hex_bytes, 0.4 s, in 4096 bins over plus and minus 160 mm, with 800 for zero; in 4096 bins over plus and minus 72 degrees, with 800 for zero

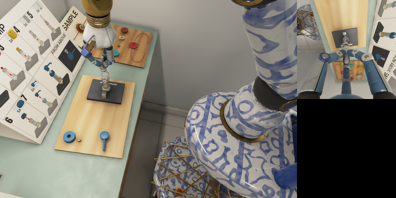R -92 474 455, -1 100 0, -72 0 69, 5, tips 0 -10 146, 9 5 146, -9 5 146. Base. Camera 653, 10 82 56, 99 -12 0

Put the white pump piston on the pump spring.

7B480984A800800800FFF8007DC81881A80D80D7E780D81A800800800
